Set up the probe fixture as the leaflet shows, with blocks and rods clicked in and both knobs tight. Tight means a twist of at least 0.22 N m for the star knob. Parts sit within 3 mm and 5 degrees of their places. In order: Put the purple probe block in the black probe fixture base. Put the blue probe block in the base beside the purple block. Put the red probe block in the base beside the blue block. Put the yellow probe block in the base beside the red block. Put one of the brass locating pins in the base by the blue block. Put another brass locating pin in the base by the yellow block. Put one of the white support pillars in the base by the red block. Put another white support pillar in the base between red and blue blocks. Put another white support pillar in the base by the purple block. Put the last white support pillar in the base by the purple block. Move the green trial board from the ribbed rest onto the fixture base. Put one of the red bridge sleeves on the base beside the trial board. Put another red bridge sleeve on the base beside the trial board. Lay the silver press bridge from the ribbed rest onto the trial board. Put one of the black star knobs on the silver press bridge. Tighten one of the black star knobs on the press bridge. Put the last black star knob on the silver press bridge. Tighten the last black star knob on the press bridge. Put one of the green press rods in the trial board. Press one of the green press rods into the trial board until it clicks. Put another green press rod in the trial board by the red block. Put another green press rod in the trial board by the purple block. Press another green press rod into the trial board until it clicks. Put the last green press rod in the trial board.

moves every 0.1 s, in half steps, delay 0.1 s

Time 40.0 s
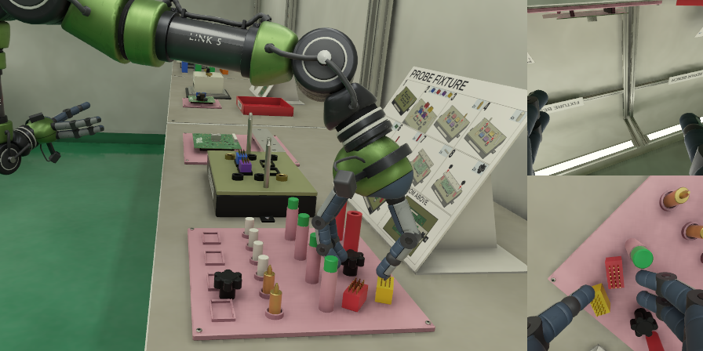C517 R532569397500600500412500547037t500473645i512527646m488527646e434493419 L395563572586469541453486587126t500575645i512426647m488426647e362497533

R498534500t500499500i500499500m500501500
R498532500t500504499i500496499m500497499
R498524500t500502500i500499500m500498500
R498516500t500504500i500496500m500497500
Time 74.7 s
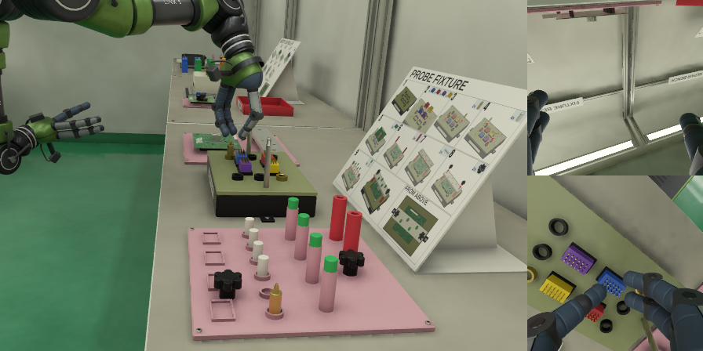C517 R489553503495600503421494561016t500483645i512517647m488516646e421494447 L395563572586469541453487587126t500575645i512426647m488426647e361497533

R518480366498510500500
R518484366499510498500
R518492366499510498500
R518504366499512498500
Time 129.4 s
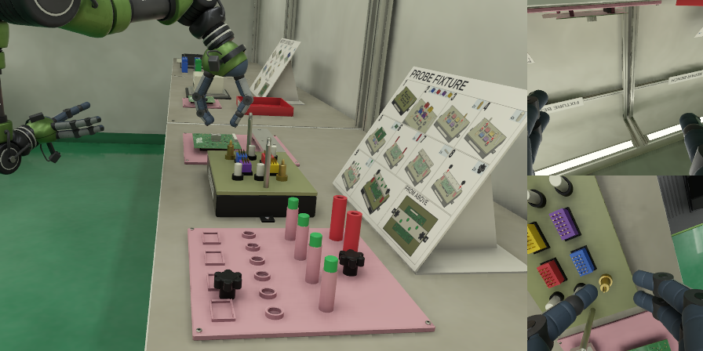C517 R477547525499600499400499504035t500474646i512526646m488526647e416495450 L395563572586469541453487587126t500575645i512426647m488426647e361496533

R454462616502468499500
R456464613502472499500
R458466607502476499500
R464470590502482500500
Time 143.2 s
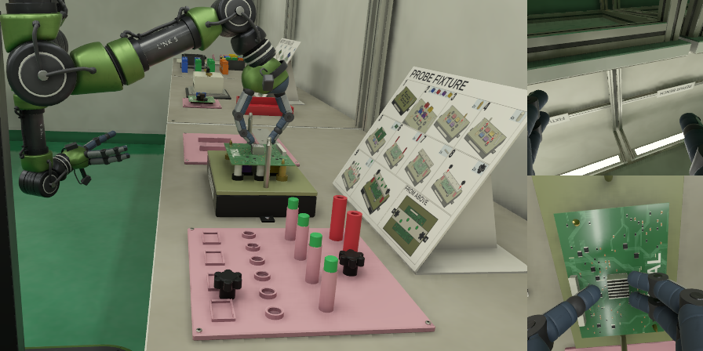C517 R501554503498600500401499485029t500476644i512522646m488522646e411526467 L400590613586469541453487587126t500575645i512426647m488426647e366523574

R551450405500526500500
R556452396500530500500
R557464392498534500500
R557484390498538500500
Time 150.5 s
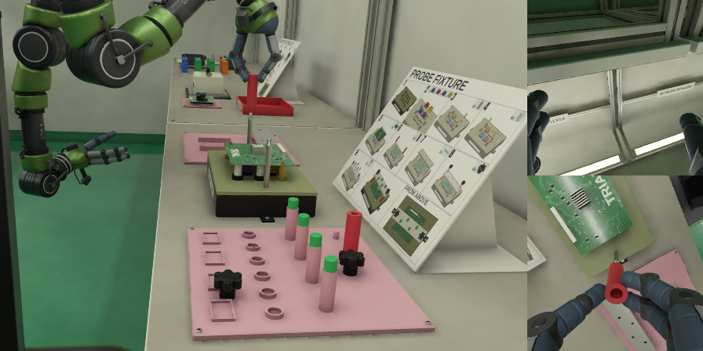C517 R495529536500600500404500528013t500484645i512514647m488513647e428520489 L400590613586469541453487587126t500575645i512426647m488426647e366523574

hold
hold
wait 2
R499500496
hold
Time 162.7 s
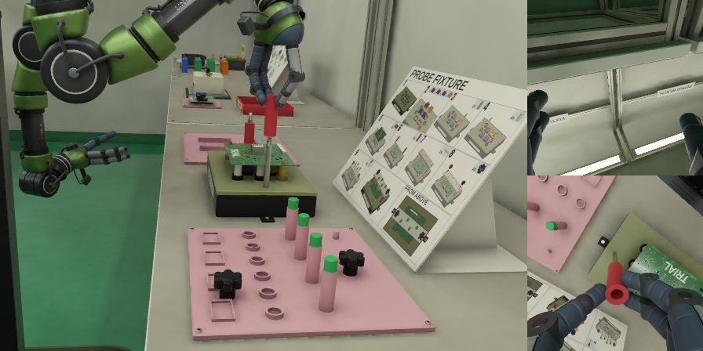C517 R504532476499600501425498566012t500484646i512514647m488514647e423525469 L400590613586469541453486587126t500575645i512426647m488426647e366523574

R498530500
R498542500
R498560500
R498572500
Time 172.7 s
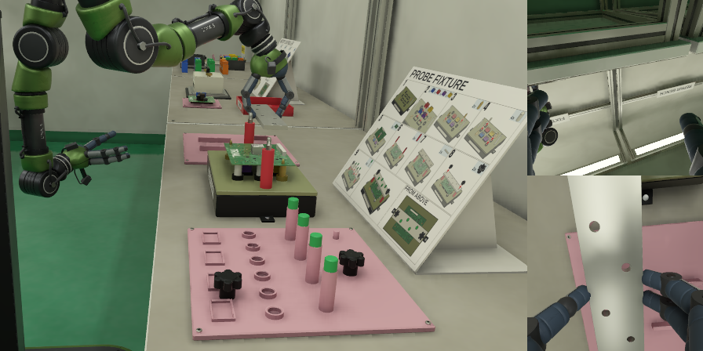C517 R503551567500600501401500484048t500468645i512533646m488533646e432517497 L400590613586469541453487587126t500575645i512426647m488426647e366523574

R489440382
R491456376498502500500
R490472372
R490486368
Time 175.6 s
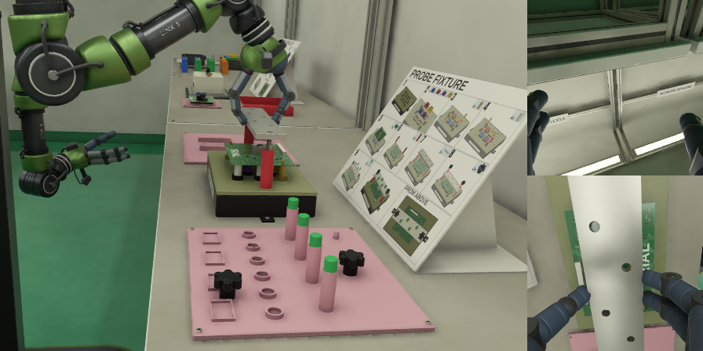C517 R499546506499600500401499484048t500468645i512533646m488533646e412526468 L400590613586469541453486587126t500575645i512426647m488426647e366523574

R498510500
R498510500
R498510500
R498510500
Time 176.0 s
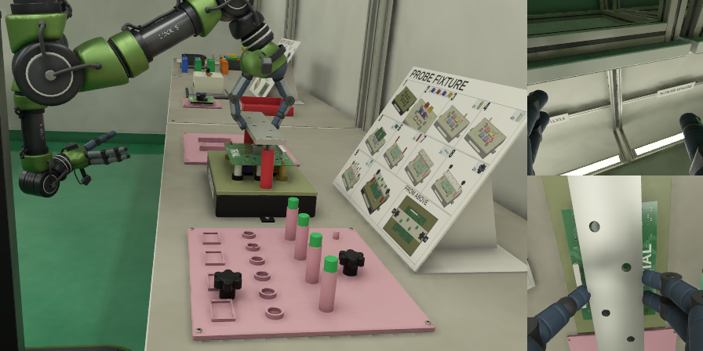C517 R499549506499600500401499484048t500468645i512533646m488533646e411526468 L400590613586469541453486587126t500575645i512426647m488426647e366523574

R499510498
R498510500
R498510500
R498508500
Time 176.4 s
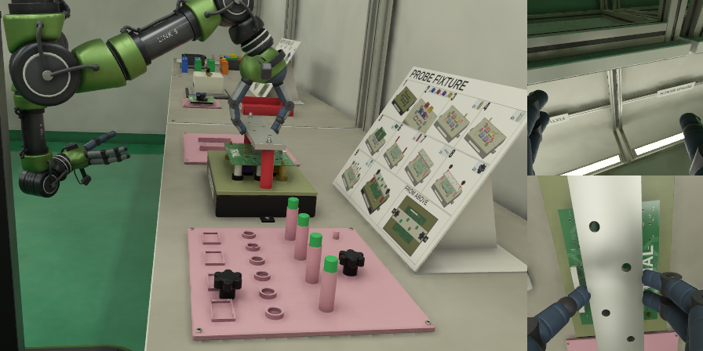C517 R499551506499600500401499484048t500468645i512533646m488533646e410526467 L400590613586469541453486587126t500575645i512426647m488426647e366523574

hold
hold
hold
R500496500
hold
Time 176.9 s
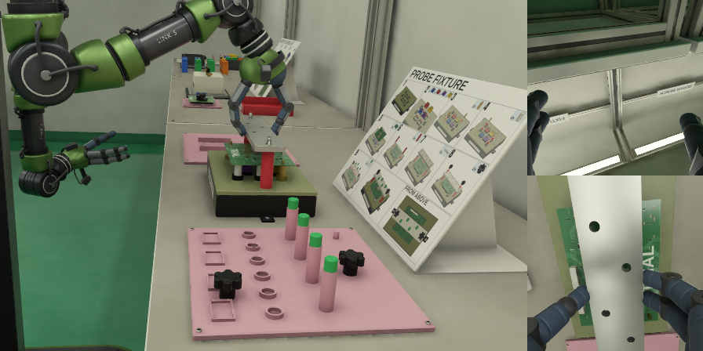C517 R499551506499600500401499484048t500468645i512533646m488533646e410526467 L400590613586469541453487587126t500575645i512426647m488426647e366523574

hold
R498498500
R498496500
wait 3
R498500500t500515497i500487498m500487498
Rt500504499i500496499m500496499
Rt500499500i500501500m500501500
Rt500498500i500502500m500502500
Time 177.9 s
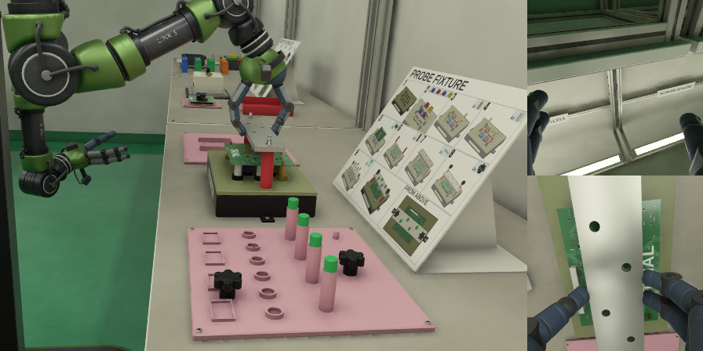C517 R499551506499600500401499484053t500465645i512535647m488535646e410526467 L400590613586469541453486587126t500575645i512426647m488426647e366523574

Rt500497500i500503500m500503500
Rt500496500i500504500m500504500
Rt500495500i500504500m500504500
hold
Rm500502500
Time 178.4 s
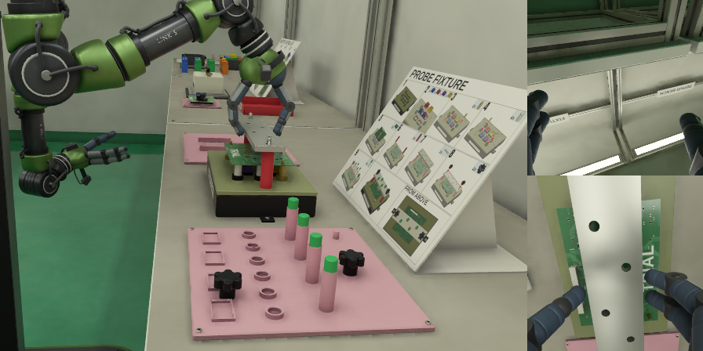C517 R499551506499600500401499484062t500460645i512539646m488539646e410526467 L400590613586469541453487587126t500575645i512426647m488426647e366523574

Rt500499501
R500496498
R500484498
R500470492500502500500
R496466472500504500500
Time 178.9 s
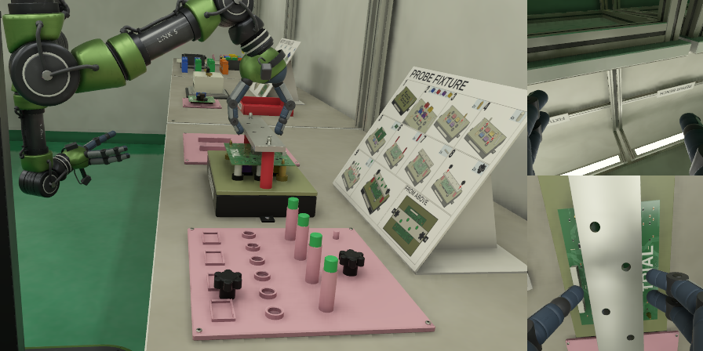C517 R499549506499600500401499484062t500459646i512539646m488539646e411526468 L400590613586469541453487587126t500575645i512426647m488426647e366523574

R495470445500510500500
R492476412500518500500
R490478387500526500500
R490482372500532500500
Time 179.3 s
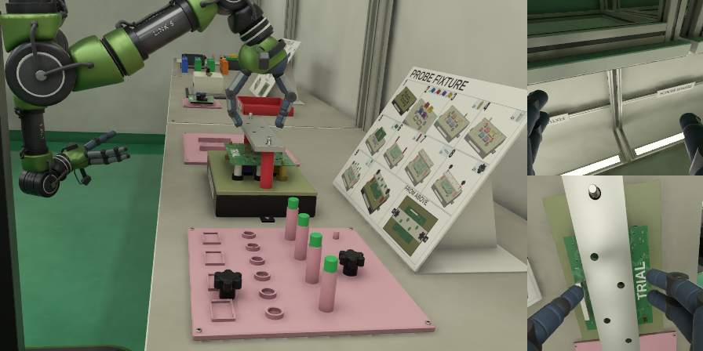C517 R498545494499600501400499493062t500459646i512539646m488539646e408526466 L400590613586469541453487587126t500575645i512426647m488426647e366523574

R489490366500538502500
R489504364498542501500
R489518364498544501500
R489530366498546500500
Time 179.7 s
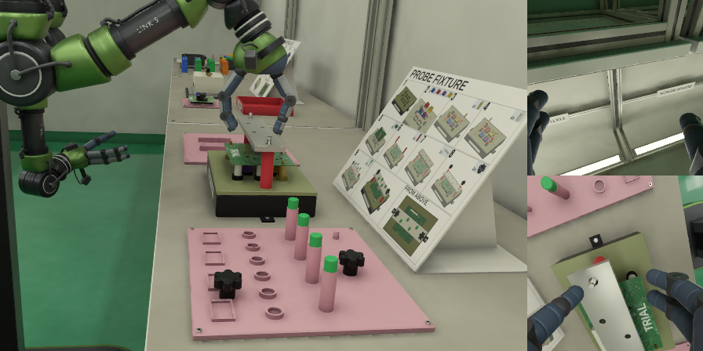C517 R497544471499600501401499516062t500459646i512539646m488539646e403526465 L400590612586469541453486587126t500575645i512426647m488426647e366523574

R489538368498546500500
R490540370498548500500
R490542370498548500500
R490542370496548499500
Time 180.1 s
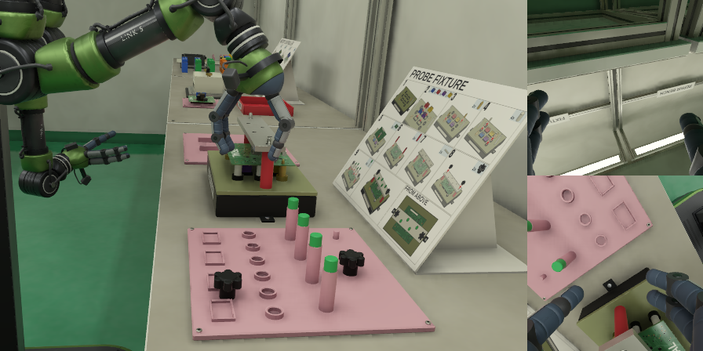C517 R496551448499600502410499543062t500459646i512539646m488539646e401526466 L400590612586469541453486587126t500575645i512426647m488426647e366523574

R490542370496548501500
R490542368498546501500
R491542366498544500500
R491542366498542500500
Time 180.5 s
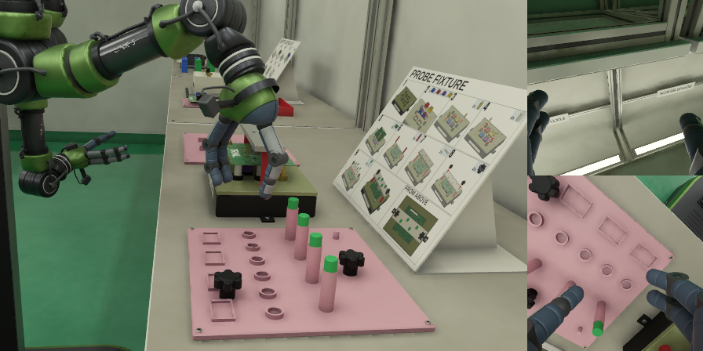C517 R494558426499600502424498565062t500459646i512539646m488539646e404526466 L400590612586469541453486587126t500575645i512426647m488426647e366523574

R490542368496538499500
R491540374496534499500
R491536385498528500500
R493528408498520500500
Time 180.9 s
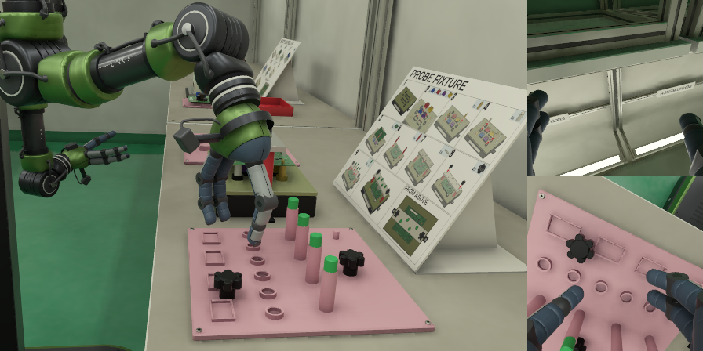C517 R493565405500600501439499580062t500459646i512539646m488539646e411526462 L400590612586469541453486587126t500575645i512426647m488426647e366523574

R495520433498512501500
R497512462
R498504483498504500500
R497500495498502500500
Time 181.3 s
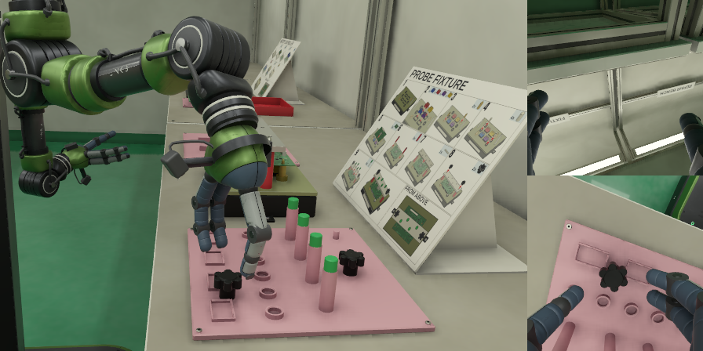C517 R492568396499600501444499583062t500459646i512539646m488539646e414526460 L400590612586469541453486587126t500575645i512426647m488426647e366523574

R498500500
hold
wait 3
R501500502
hold
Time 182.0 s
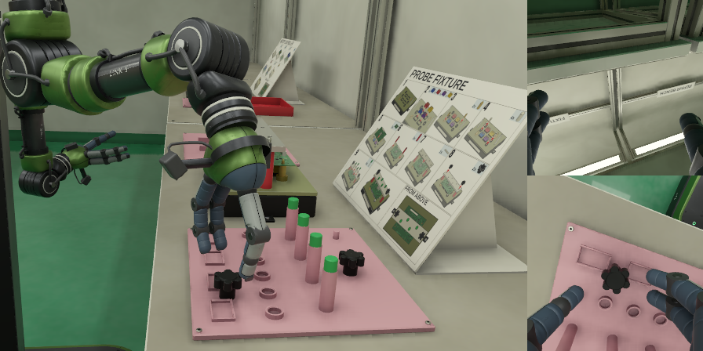C517 R492568396499600500444499583062t500459646i512539646m488539646e414526460 L400590612586469541453486587126t500575645i512426647m488426647e366523574

hold
R500498502
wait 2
R498500501t500501500i500499500m500499500
R498508501t500505500i500495500m500495500
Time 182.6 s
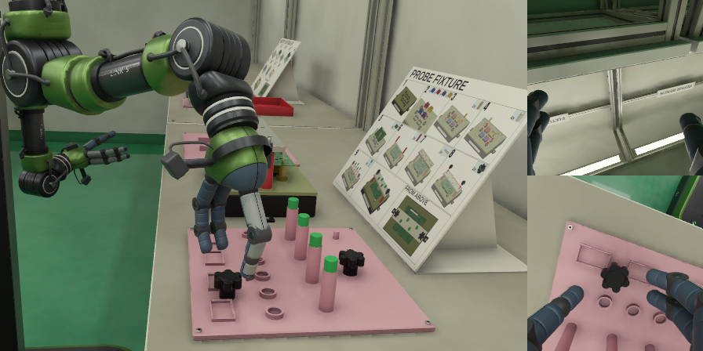C517 R492568396499600500444499583062t500460646i512539646m488539646e414526460 L400590612586469541453486587126t500575645i512426647m488426647e366523574

R498518500500500498500
R498528500t500505500i500495500m500495500
R498534500t500505500i500495500m500495500
R498530500t500505500i500495500m500495500
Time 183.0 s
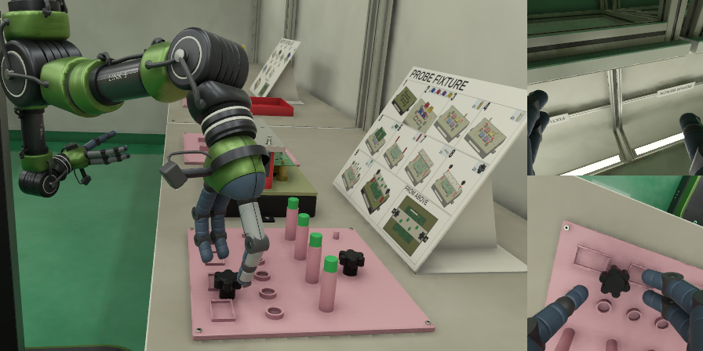C517 R492572396500600501444500583051t500465646i512533647m488533646e413526460 L400590612586469541453486587126t500575645i512426647m488426647e366523574

R498524501t500504499i500498500m500498500
Rt500511498i500492499m500492499
R500506502t500504499i500497499m500497499
Rt500498500i500499500m500499500
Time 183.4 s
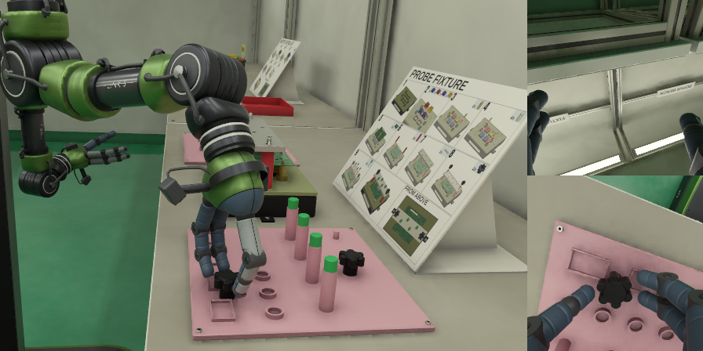C517 R492575396500600500444500583036t500474645i512527646m488527646e413526461 L400590612586469541453486587126t500575645i512426647m488426647e366523574

Rt500495501i500502501m500502501
Ri500502501
hold
Rt500508500i500491500m500492500
Rt500512500i500488500m500488500
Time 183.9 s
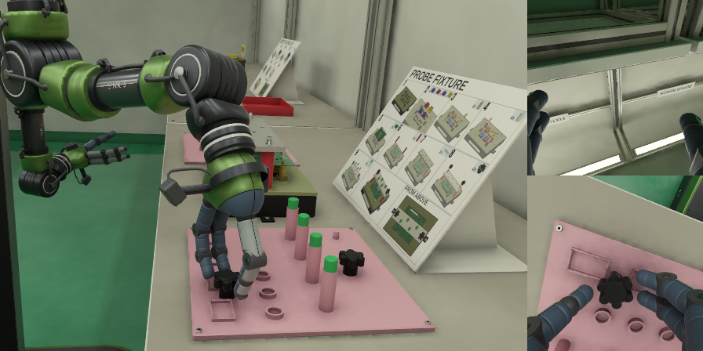C517 R492575396500600500444500583040t500471645i512528647m488528647e413526461 L400590612586469541453486587126t500575645i512426647m488426647e366523574

Rt500511500i500489500m500489500
Rt500502499i500498499m500498499
Rt500505498i500496498m500497498
Rt500506497
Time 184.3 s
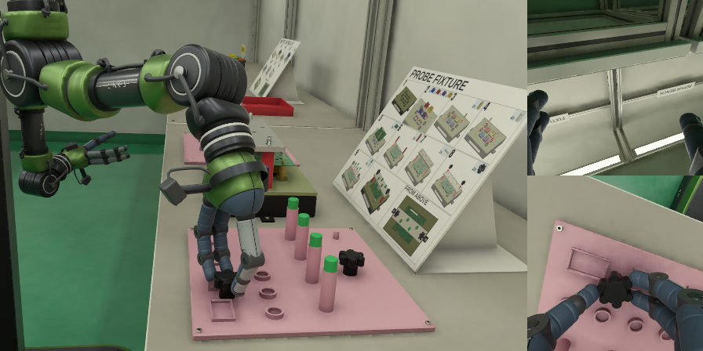C517 R492575396500600500444500583029t500476646i512523647m488522647e413526461 L400590612586469541453486587126t500575645i512426647m488426647e366523574

R500490500t500508498i500493498m500494499
R498474500m500494499
R499462512
R499458531500498500500
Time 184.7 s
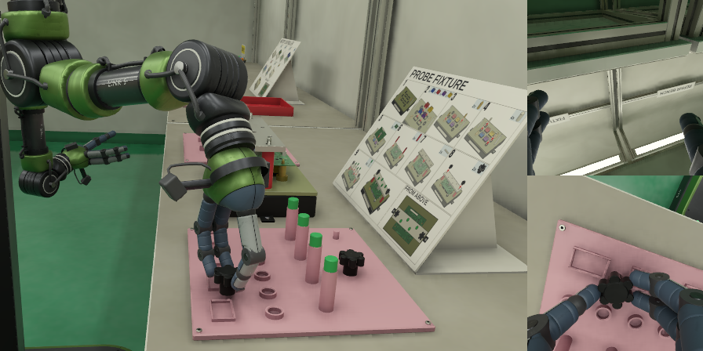C517 R492572396500600500444500583028t500477645i512523647m488522647e413526461 L400590612586469541453486587126t500575645i512426647m488426647e366523574

R500460560500492500500
R502458587500488500500
R501456609500484500500
R502452620500480500500
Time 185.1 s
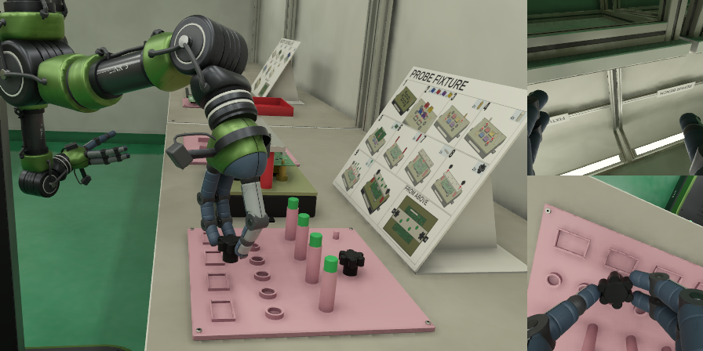C517 R493565409500600500440500580028t500477645i512522647m488522647e408526464 L400590612586469541453486587126t500575645i512426647m488426647e366523574

R501452626500476500500
R503452626502474500500
R501452626502472500500
R503452626502470500500
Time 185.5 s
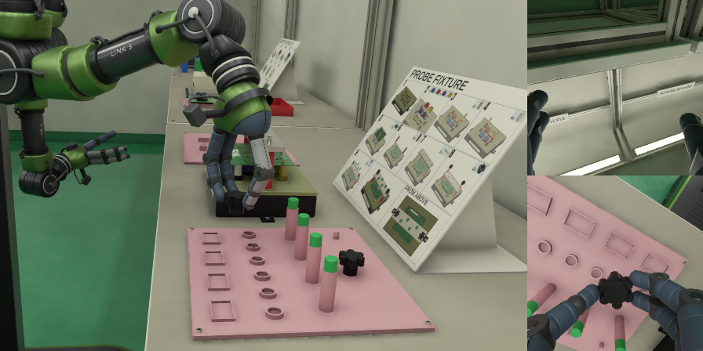C517 R493557430500600499429501570028t500477645i512522647m488522647e401526467 L400590612586469541453486587126t500575645i512426647m488426647e366523574

R503454626502470500500
R503454626502468500500
R503452626502468500500
R503452626502466500500
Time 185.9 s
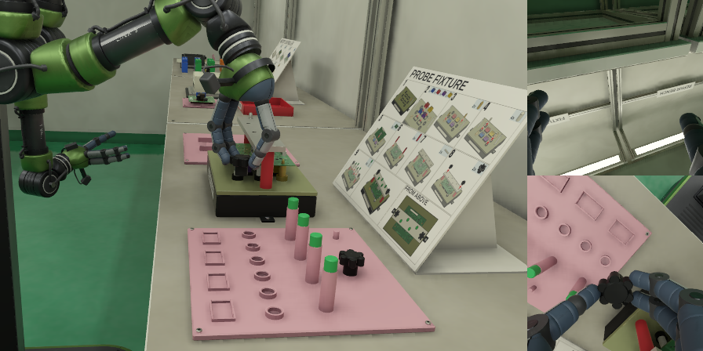C517 R493549452500600499417501556028t500477645i512522647m488522647e399526466 L400590612586469541453486587126t500575645i512426647m488426647e366523574

R503454626502466500500
R502460628502466500500
R504468630502466500500
R503478632502464500500
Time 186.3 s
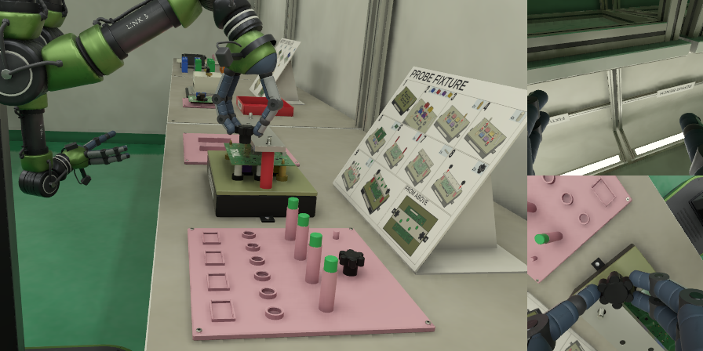C517 R494541476500600499407501536028t500477645i512522647m488522647e403526464 L400590612586469541453486587126t500575645i512426647m488426647e366523574

R503486634502464500500
R503492634502466500500
R504494637502468500500
R504494637502468500500
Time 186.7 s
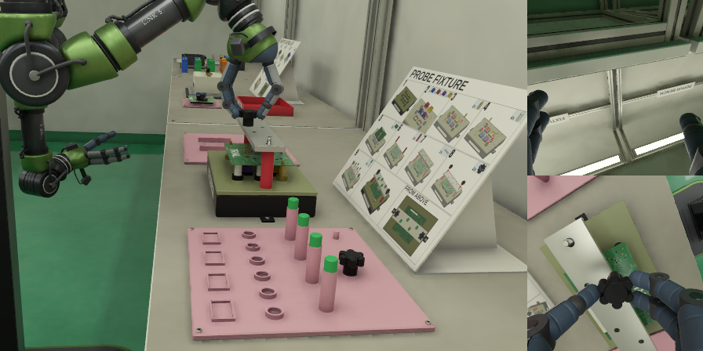C517 R494540496500600499402501519028t500477645i512522647m488522647e409526467 L400590613586469541453487587126t500575645i512426647m488426647e366523574

R504494637502470500500
R503494634502472500500
R504494630502476500500
R503494624502478500500
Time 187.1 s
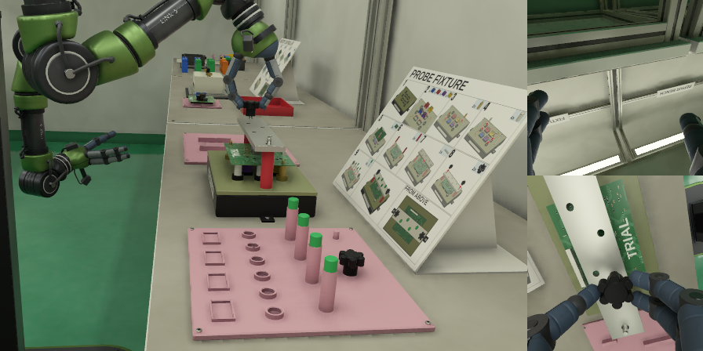C517 R495539522500600499400500501028t500477645i512522647m488522647e417525474 L400590613586469541453487587126t500575645i512426647m488426647e366523574

R501494607502482500500
R501494582502488500500
R500496553
hold
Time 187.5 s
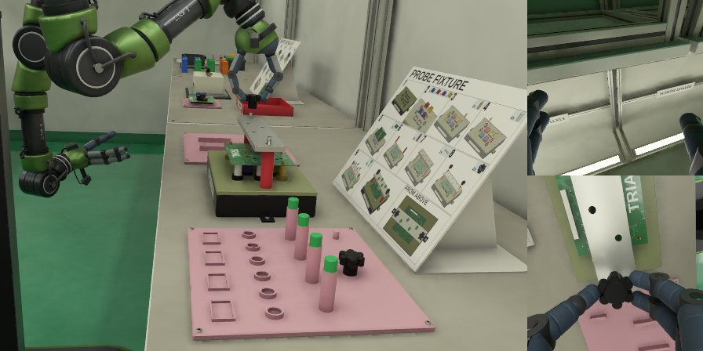C517 R495539535500600499400500494028t500477645i512522647m488522647e423523481 L400590613586469541453487587126t500575645i512426647m488426647e366523574

hold
R498498500502498499500
hold
hold
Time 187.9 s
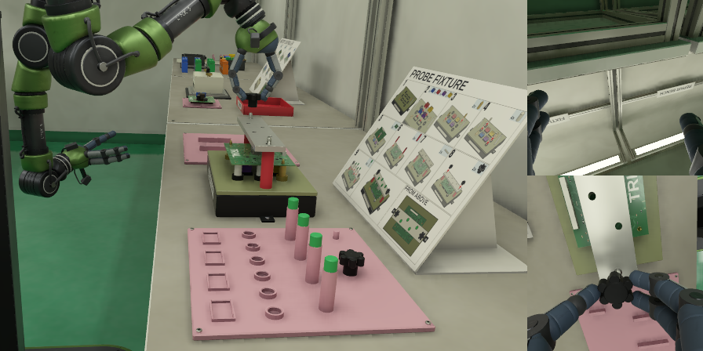C517 R495538536500600500400500493028t500477645i512522647m488522647e423523482 L400590613586469541453487587126t500575645i512426647m488426647e366523574

R498500500500500500500
R498502500
R498506500
R496508499498500500500
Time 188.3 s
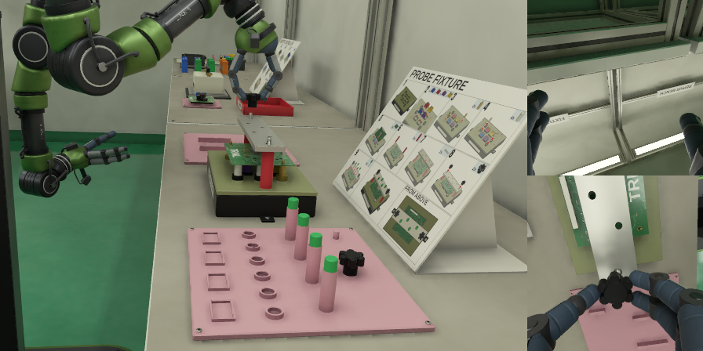C517 R495539536500600500400500493028t500477645i512522647m488522647e423523482 L400590613586469541453487587126t500575645i512426647m488426647e366523574

R494508499
R494508499
R496508499498500500500
R496510499
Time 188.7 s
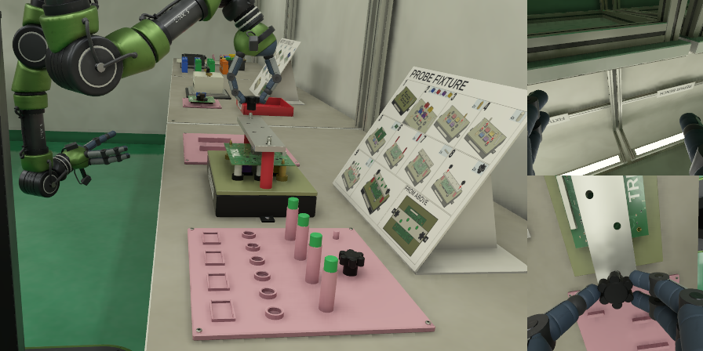C517 R494541536501600499400500493028t500477645i512522647m488522647e422523481 L400590613586469541453487587126t500575645i512426647m488426647e366523574

R499510498
R499512498
R500512498
R499512498
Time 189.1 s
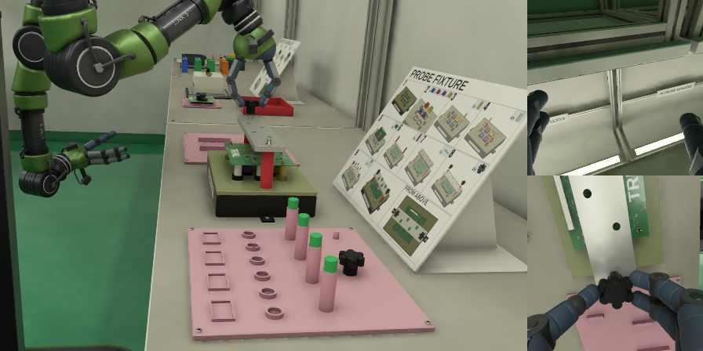C517 R494543536501600498400500493028t500477645i512522647m488522647e422524481 L400590613586469541453487587126t500575645i512426647m488426647e366523574

R499512498
R499512498
R498512500
R498498500
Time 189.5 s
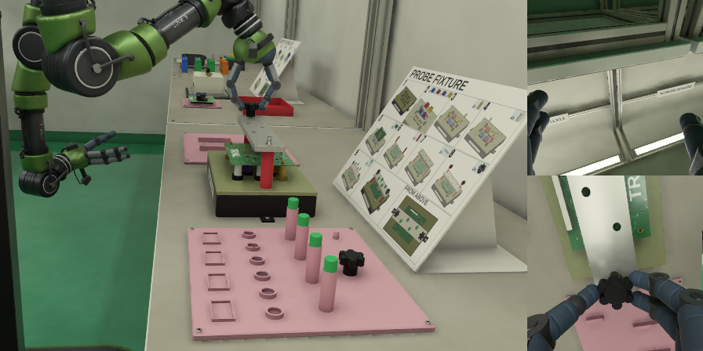C517 R494544536501600499400501493028t500477645i512522647m488522647e421524480 L400590613586469541453487587126t500575645i512426647m488426647e366523574

hold
hold
hold
hold
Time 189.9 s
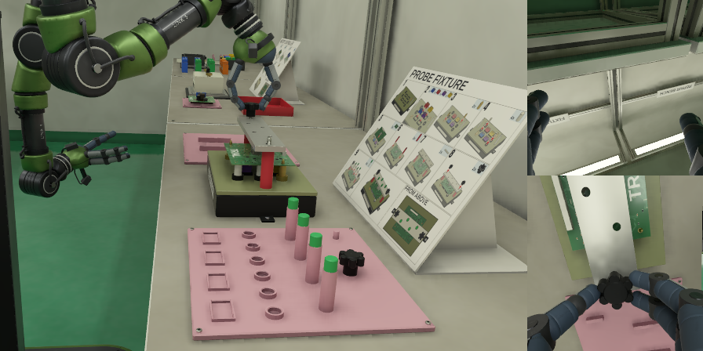C517 R494544536501600498400500493028t500477645i512522647m488522647e421524480 L400590613586469541453487587126t500575645i512426647m488426647e366523574

hold
R498500500500524498500
R498500500500546498500
R498498500500564500500
R500498500500570500500
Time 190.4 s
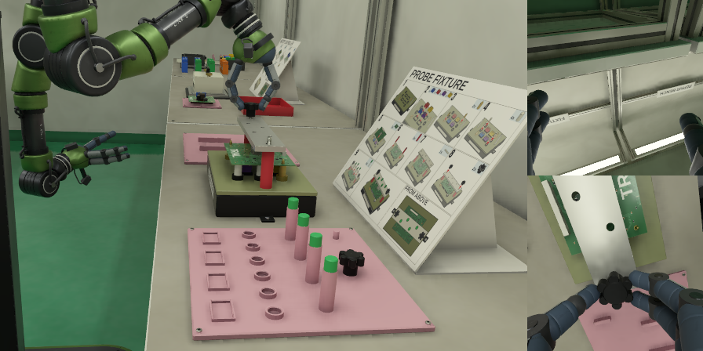C517 R494544536501600499401501514028t500476646i512522647m488522647e422523482 L400590613586469541453487587126t500575645i512426647m488426647e366523574

R500498500500570500500
R498498500500566500500
R498498500500548500500
hold
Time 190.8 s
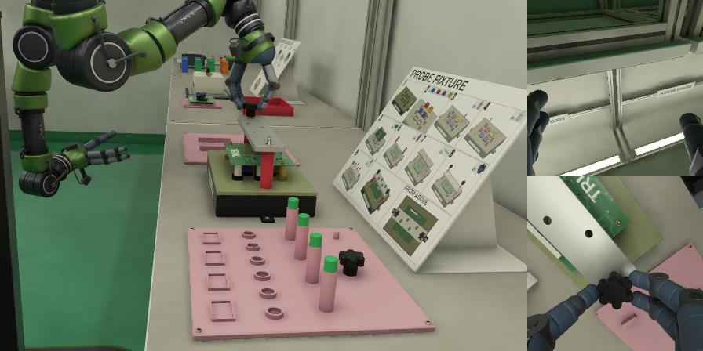C517 R494544536500600499413501550028t500476646i512522647m488522647e426522487 L400590613586469541453487587126t500575645i512426647m488426647e366523574

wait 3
Rt500506498i500496499m500496499
Rt500502500i500499500m500499500
Rt500499500i500501500m500501500
Rt500498500i500502500m500502500
Rt500497500i500504500m500504500
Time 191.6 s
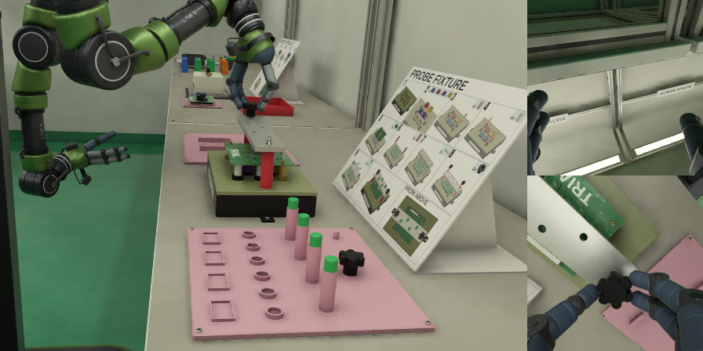C517 R494544536500600498415501553032t500474646i512523647m488523647e426521488 L400590613586469541453487587126t500575645i512426647m488426647e366523574

Rt500496500i500505500m500505500
Rt500493500i500507500m500508500
R499500498t500495500m500506500
hold
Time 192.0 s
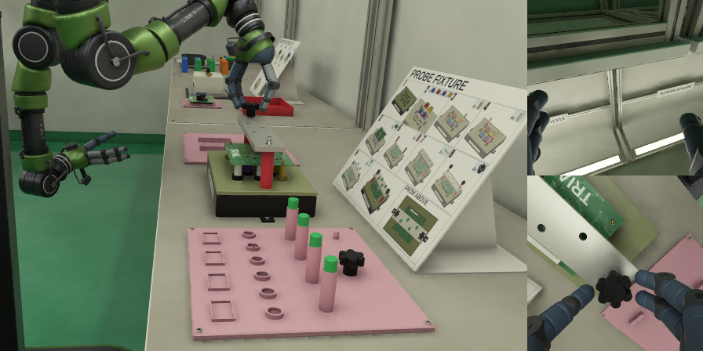C517 R494544536500600498415501553046t500468646i512531647m488531647e426521488 L400590613586469541453487587126t500575645i512426647m488426647e366523574

hold
R496500499
R484498508502500499500
R468496515
R456496502502496499500
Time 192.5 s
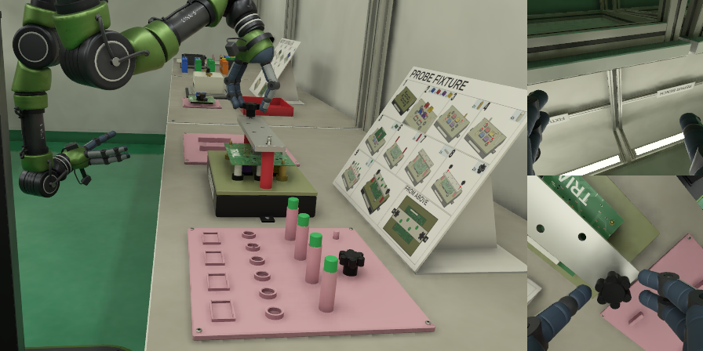C517 R493544537500600499415501553046t500467646i512531647m488531647e425522487 L400590613586469541453487587126t500575645i512426647m488426647e366523574

R452498486502492500500
R449500482502488500500t500508499
R451500490500486502500t500512499
R460500511500486502500t500515498
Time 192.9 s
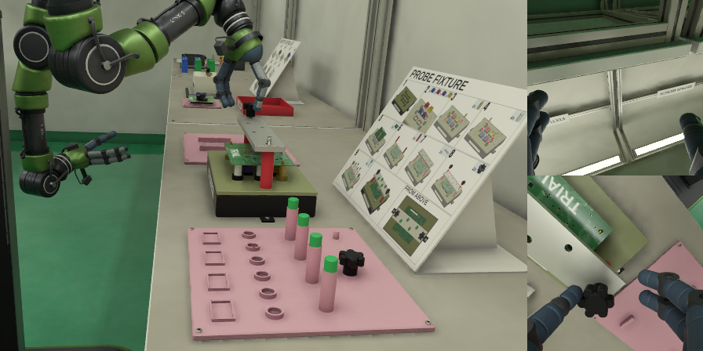C517 R486543535501600500413501550056t500458646i512531647m488531647e420523483 L401590612586469541453486587126t500575645i512426647m488426647e366523574

R477500529500486500500t500515498
R498500543502484500500t500513498
R517500551502482500500t500507498
R532502545500484500500
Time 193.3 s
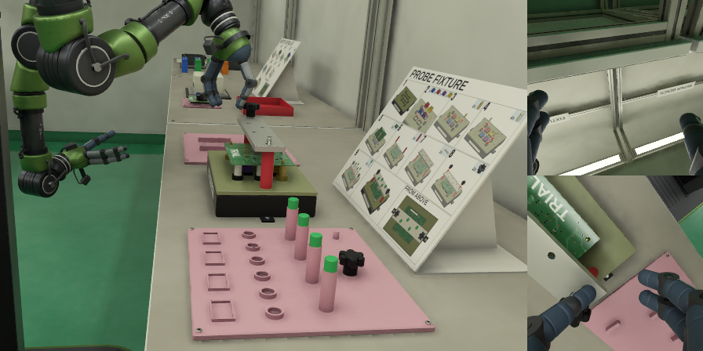C517 R482543539501600500410501543037t500477644i512531647m488531647e420523485 L400590612586469541453486587126t500575645i512426647m488426647e366523574

R540502532500484500500t500495501
R539500509500486500500t500492502
R533500489500486500500t500490503
R520500468502486500500t500489503
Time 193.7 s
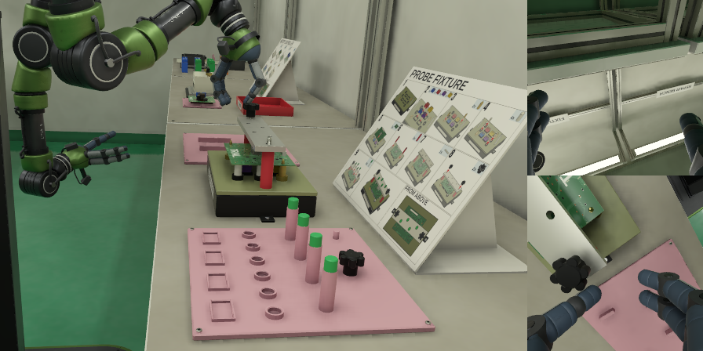C517 R489544545501600500406501533038t500476644i512531647m488531647e423522488 L400590613586469541453487587126t500575645i512426647m488426647e366523574

R507500452500486500500t500489502
R492502440500486500500t500489502
R477504433500488500500
R462504444500488502500t500501500
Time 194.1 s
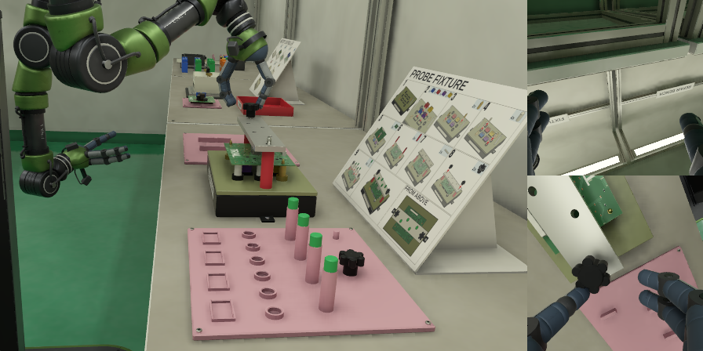C517 R490543539501600500403501525054t500460646i512531647m488531647e420524482 L401590613586470541453487587126t500575645i512426647m488426647e366523574

R455504463500488502500t500507499
R459500490500488502500t500511499
R468500513500488500500t500512499
R482500533500486500500t500512499
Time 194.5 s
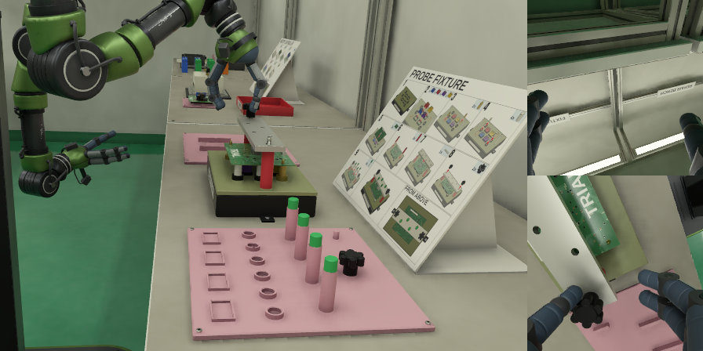C517 R484544532500600500402500519054t500460646i512531647m488531647e416525476 L400590612586469541454486587126t500575645i512426647m488426647e366523574

R495500548500484500500t500512498
R512500561502482500500t500509499
R527500558500482500500t500499500
R536502537500482500500t500493502
